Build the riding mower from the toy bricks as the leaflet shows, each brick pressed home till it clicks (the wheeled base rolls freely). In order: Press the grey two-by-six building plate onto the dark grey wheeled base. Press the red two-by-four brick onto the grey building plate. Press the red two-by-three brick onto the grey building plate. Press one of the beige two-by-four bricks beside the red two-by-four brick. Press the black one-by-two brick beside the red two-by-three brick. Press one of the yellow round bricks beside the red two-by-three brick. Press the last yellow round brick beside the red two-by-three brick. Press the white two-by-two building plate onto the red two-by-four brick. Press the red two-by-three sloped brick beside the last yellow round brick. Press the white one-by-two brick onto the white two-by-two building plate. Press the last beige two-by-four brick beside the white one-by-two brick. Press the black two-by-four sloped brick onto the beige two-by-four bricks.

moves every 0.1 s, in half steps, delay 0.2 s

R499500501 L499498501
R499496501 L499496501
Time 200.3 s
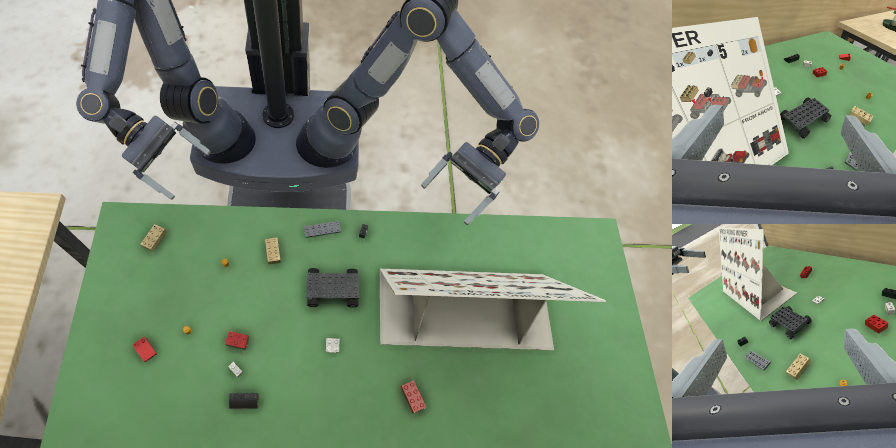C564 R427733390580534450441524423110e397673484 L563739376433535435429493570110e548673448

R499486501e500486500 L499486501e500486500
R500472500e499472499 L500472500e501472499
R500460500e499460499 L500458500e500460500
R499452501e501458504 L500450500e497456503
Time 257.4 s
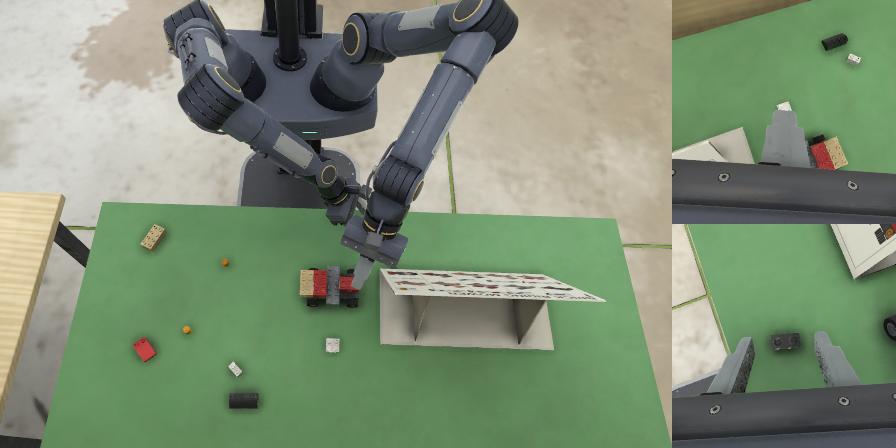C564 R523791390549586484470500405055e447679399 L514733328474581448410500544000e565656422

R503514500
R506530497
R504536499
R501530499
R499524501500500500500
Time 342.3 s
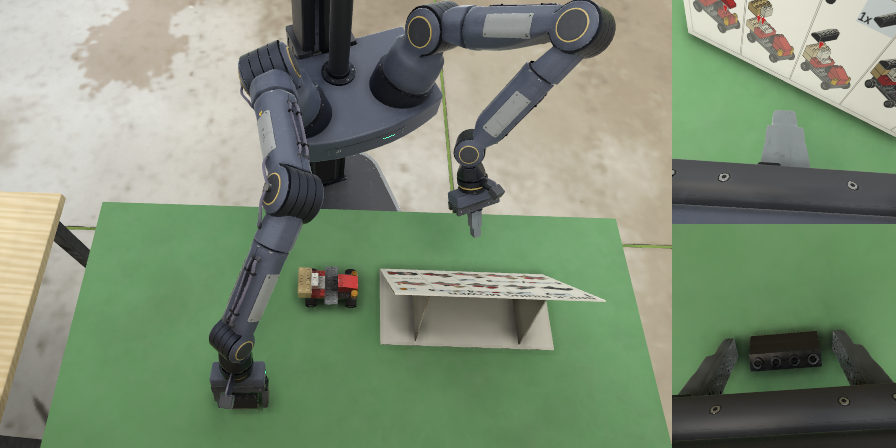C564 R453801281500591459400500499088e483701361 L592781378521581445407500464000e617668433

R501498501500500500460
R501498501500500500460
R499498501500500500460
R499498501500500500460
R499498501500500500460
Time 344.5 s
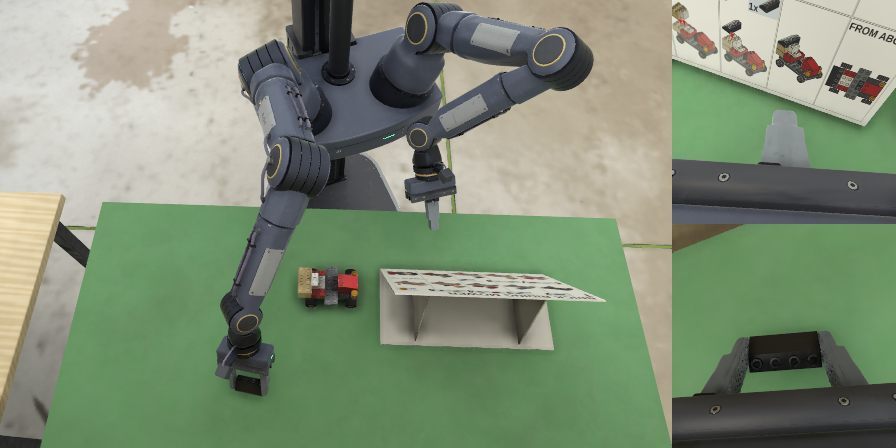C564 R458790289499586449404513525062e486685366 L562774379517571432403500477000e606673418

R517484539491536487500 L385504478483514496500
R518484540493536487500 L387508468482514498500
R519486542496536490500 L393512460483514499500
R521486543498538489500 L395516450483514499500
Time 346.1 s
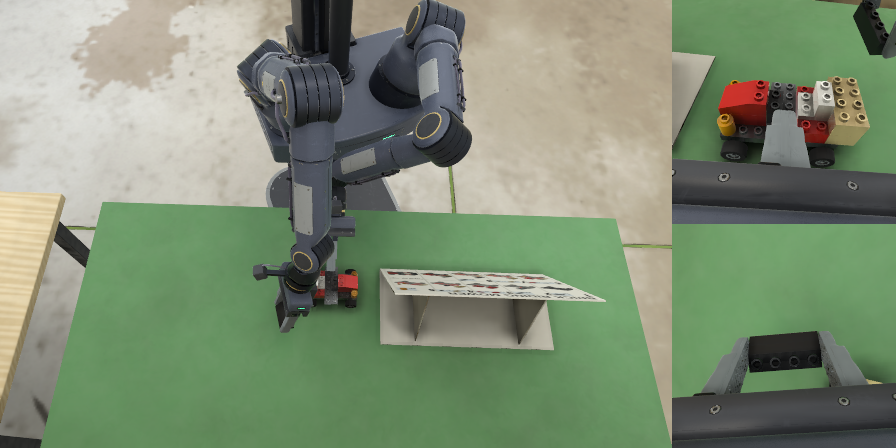C564 R475779328469590471480523595062e492659383 L502787356499547412400500501000e555703395

R539490584527524508500e494494500
R535500577522518509500e503506494
R524512556515510508500e513512493
R514512533508504503500
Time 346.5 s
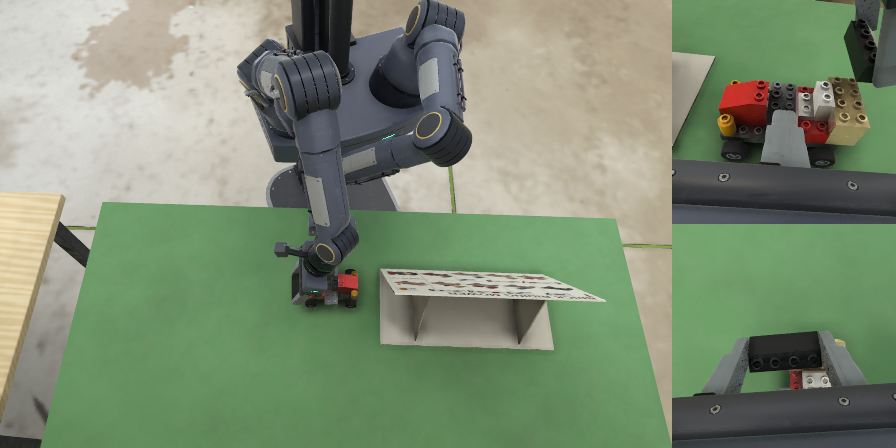C564 R483777344462592494499506600062e491656386 L503787356499547412400500501000e556703395

hold
hold
hold
R500502503
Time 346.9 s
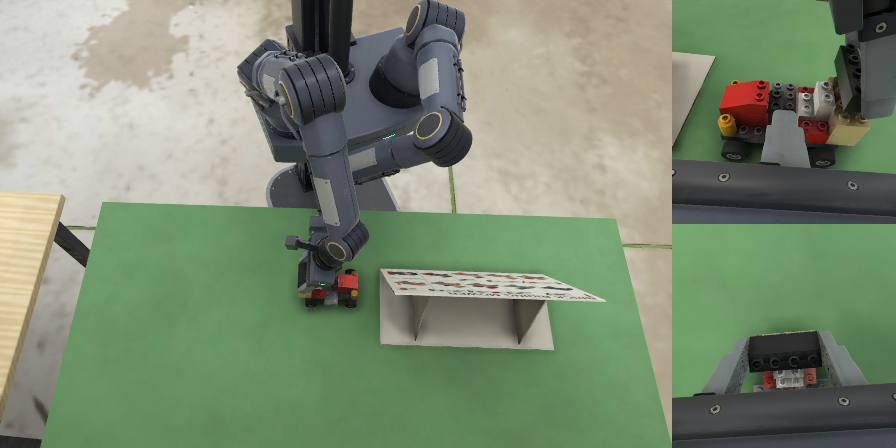C564 R485779350459591500502500600062e493657385 L503787356499547412400500501000e556703395

R498506504
R498512504
R500514503
R503510503
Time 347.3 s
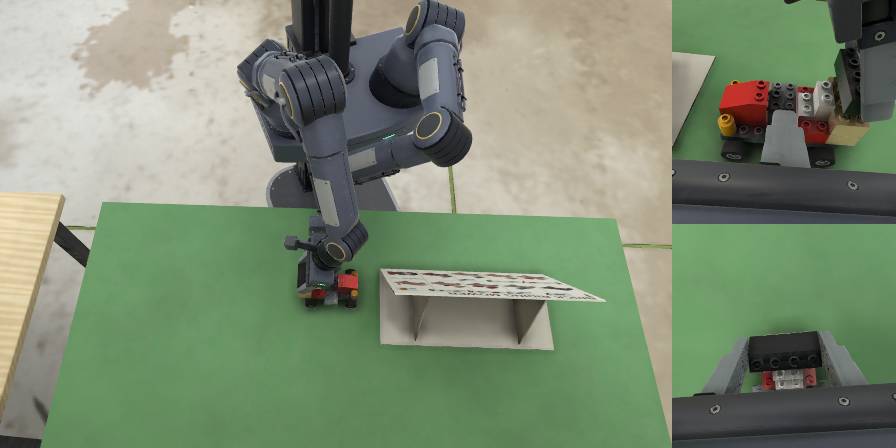C564 R485780350459591500502500600062e493657385 L503787356499547412400500501000e556703395

R504504502
hold
R501500501
R500502503
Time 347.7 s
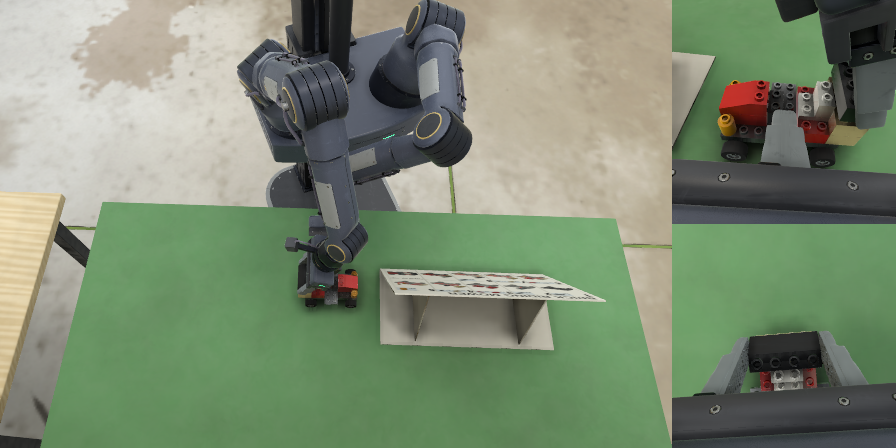C564 R485782350459591500501500600062e494659384 L503787356499547412400500501000e556703395

hold
R500502503
hold
hold
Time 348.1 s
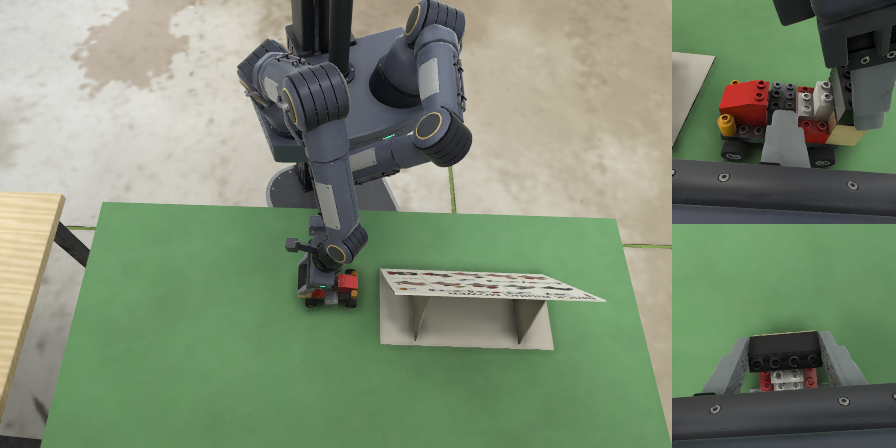C564 R485783350459591500501501600062e494659383 L503787356499547412400500501000e556703395

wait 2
L503512503
R501500501 L503524503
L501526504
R501502501 L501518504
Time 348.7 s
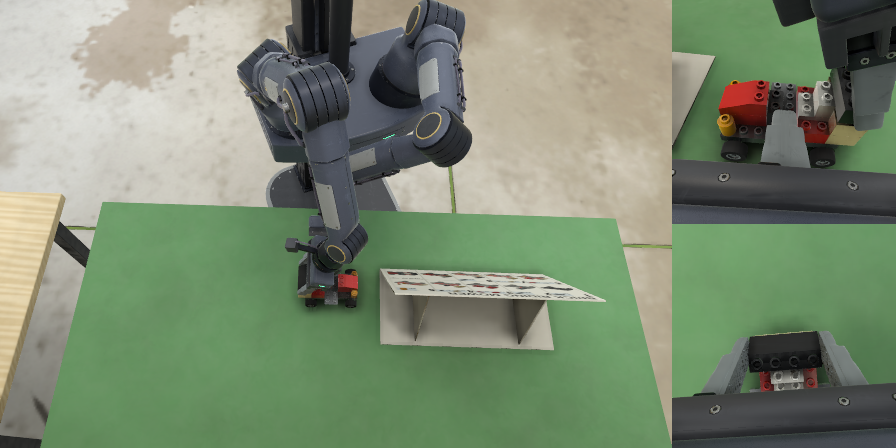C564 R485783350459591500501501600062e494660383 L503788356499547412400500501000e555704395

R501510501 L501510504
R504518502500500497500 L501508504503500500500
R504526502
R504530502
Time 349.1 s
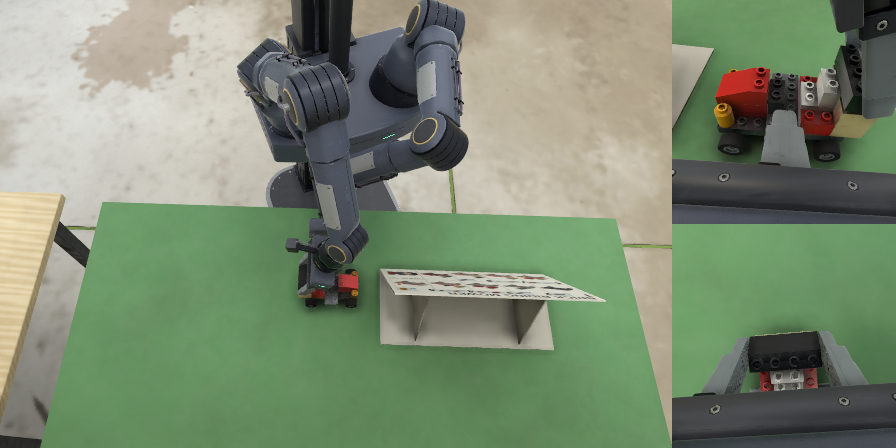C564 R485783350459591500501500600062e494660383 L503791357499546411400500501000e555707395

R503526503
R500524503
R497514503
R494506503
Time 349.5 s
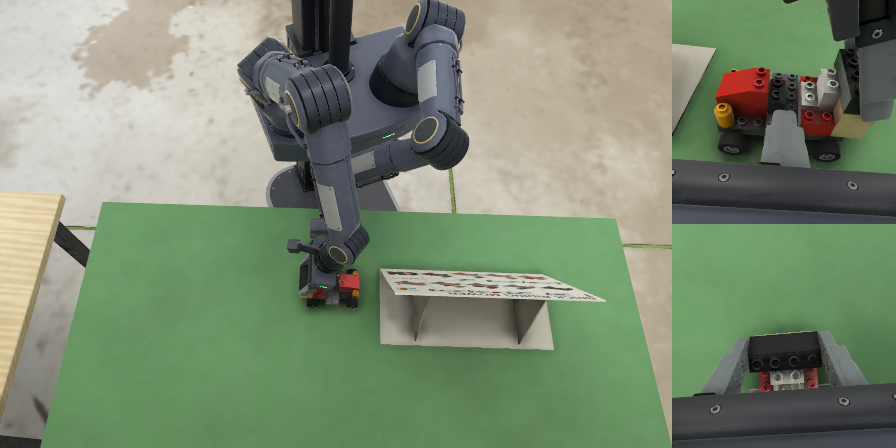C564 R486784350459591500501500600062e495661382 L503791357500546411400500501000e555707395

R497504503500500500500 L497506503503502500500
L500504503
L500502503
hold
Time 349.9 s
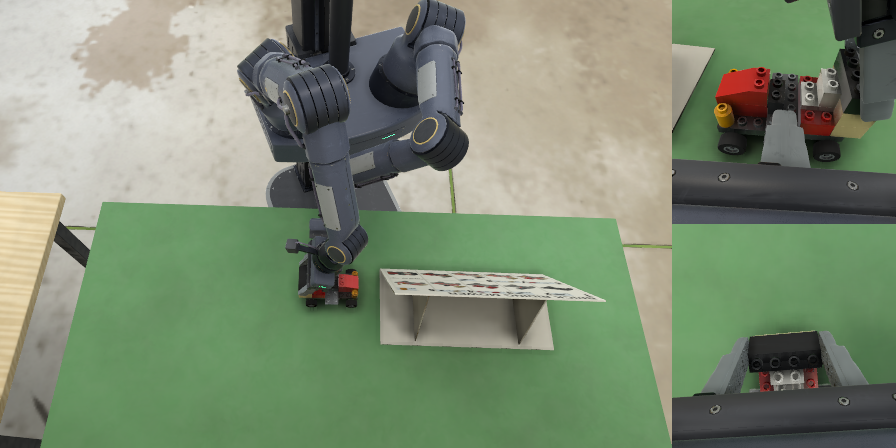C564 R485784350460592500501500600062e494661383 L503791357499546411400500501000e555707395

hold
hold
hold
hold
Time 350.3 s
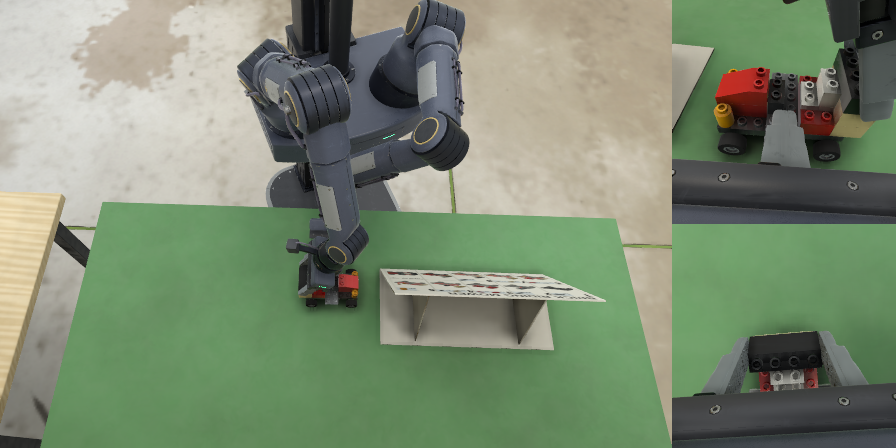C564 R485784350459591500501500600062e495661383 L503791357499547412400500501000e555706395

R499500501
R497498503500500500512
L500500503500500500500
L501496501
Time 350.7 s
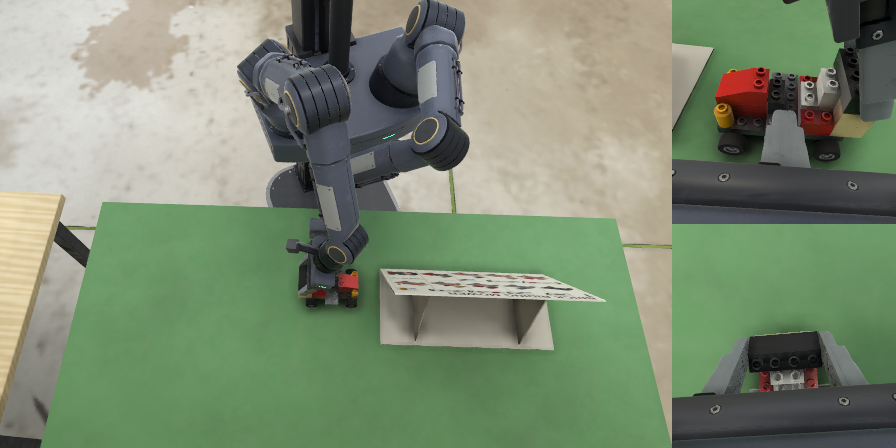C564 R485784350459591500501500600062e495661383 L503791357499547412400500501000e555706395

L501484501
R501498501 L500470503
L500476503
hold
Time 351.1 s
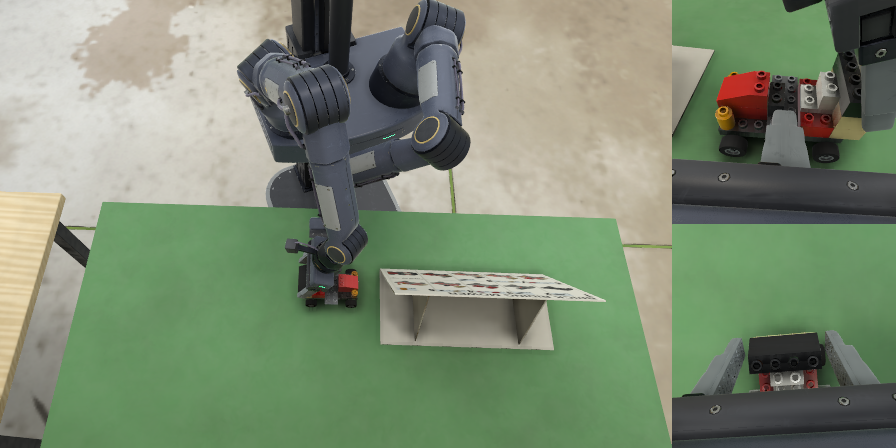C564 R485784350459591500501500600074e494660383 L503789357499547412400500501000e555706395

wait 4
R501500504
hold
R501500501
hold
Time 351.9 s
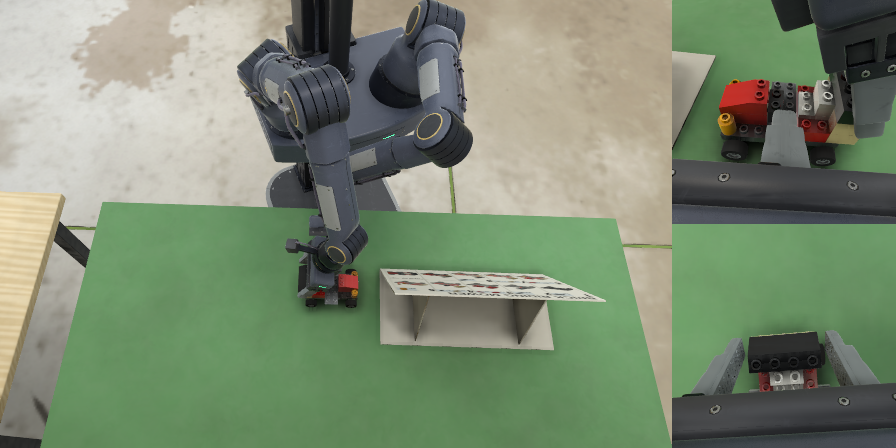C564 R485784350459591500501500600074e494660383 L503787357499547412400500501000e556703395

hold
R500498503 L501474501
L501450501500500500540
L501430501497500500540
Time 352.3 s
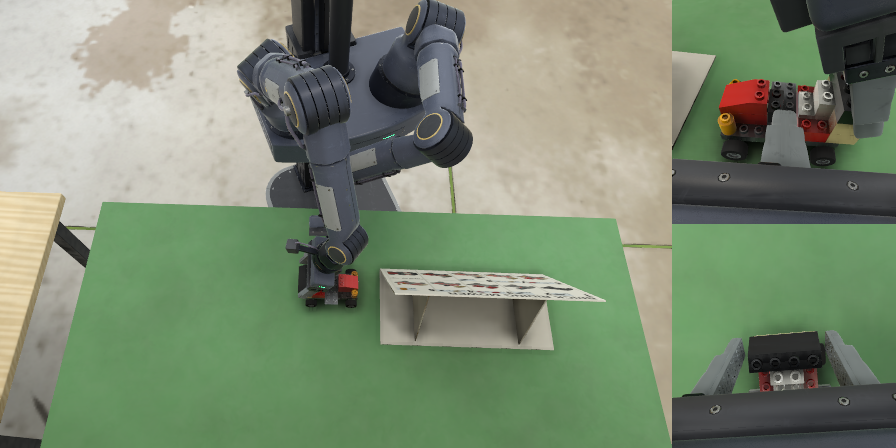C564 R485784350459591500501500600074e494661383 L503787357499547412400500501000e556703395

L500424503499500499540e511438512
L500428503500500500540
R501494501 L500444503500500500540
R503474503 L496456498497500503527
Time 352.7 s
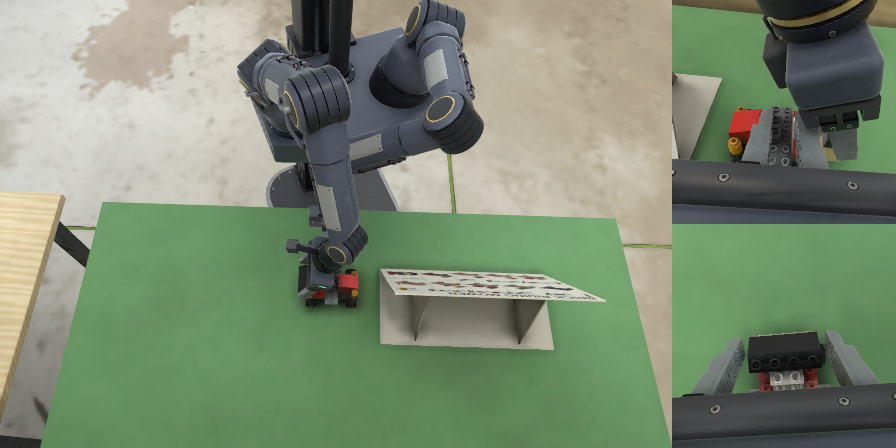C564 R485784350459591500501500600074e494660383 L503774357499547412400501501026e559693397

R504450504 L489468500
R501422518
R496402528
R485416543
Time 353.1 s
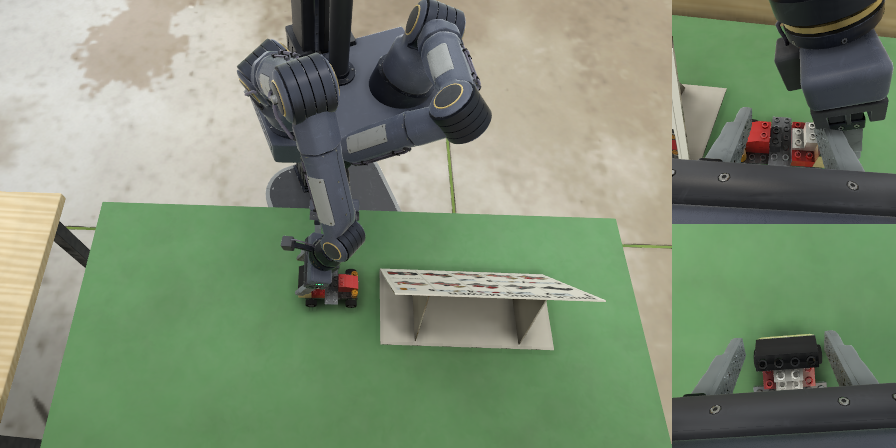C564 R484776350461592501501499600073e490656385 L503767357499547412400500502059e561687398

R479444551
R484472533
hold
L501498501
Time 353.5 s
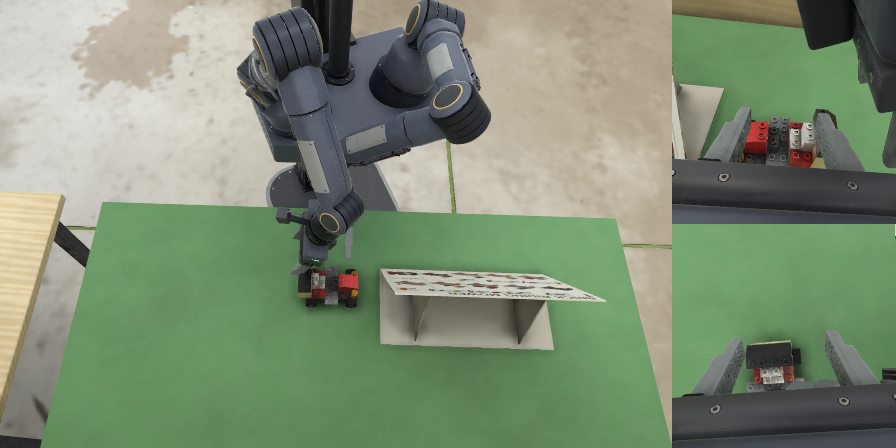C564 R481762358460592500501500600074e483644396 L503767357499547412400500501059e561687398

hold
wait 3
L501498504
hold
hold
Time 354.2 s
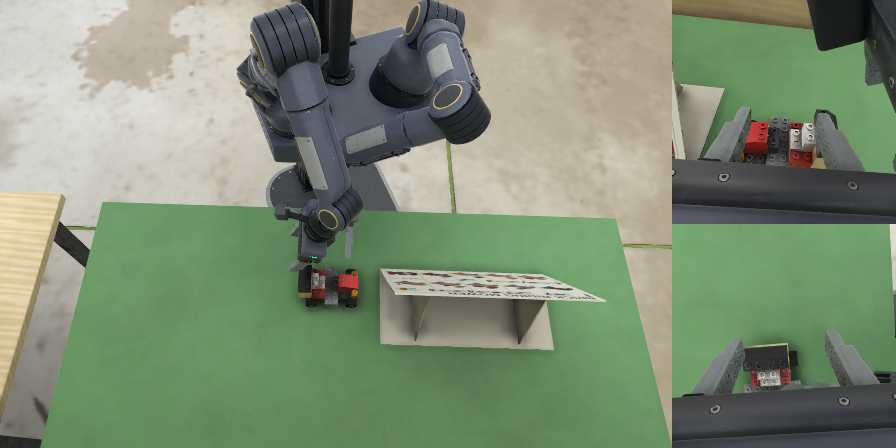C564 R481761358459591500501500600074e482643397 L503767357499547412400500501059e561687398

hold
hold
hold
hold
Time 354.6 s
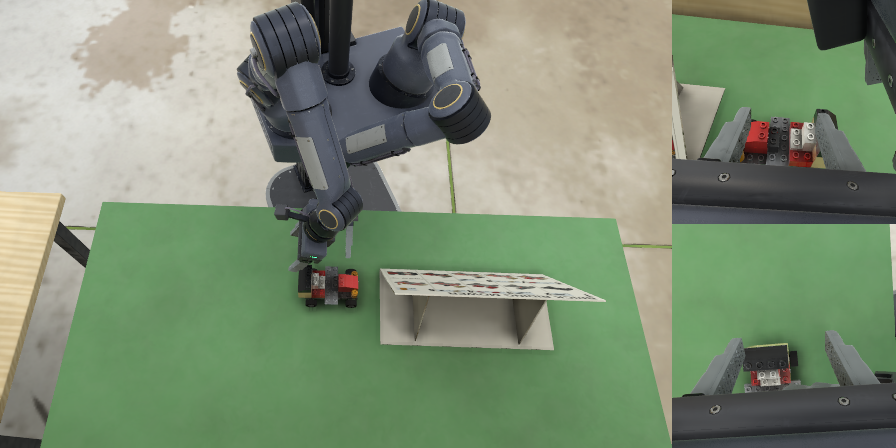C564 R481761358459591500501500600074e482643397 L503767357499547412400500501059e561687398

hold
hold
hold
hold
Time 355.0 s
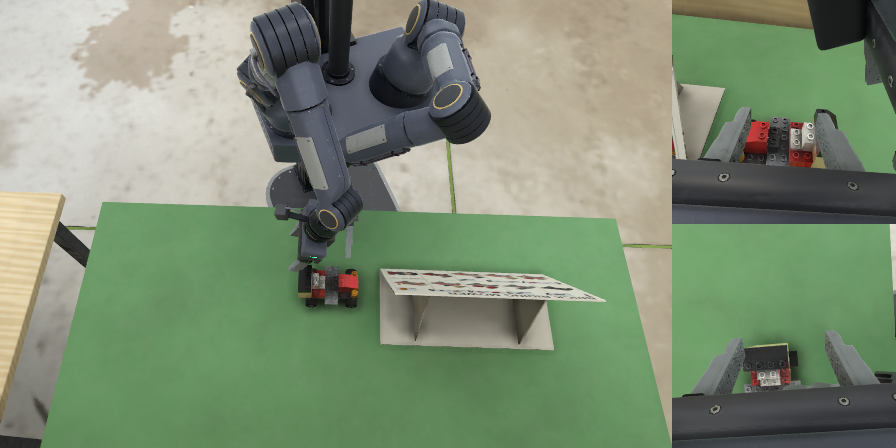C564 R481761358459591500501500600074e482643397 L503767357499547412400500501059e561687398

done
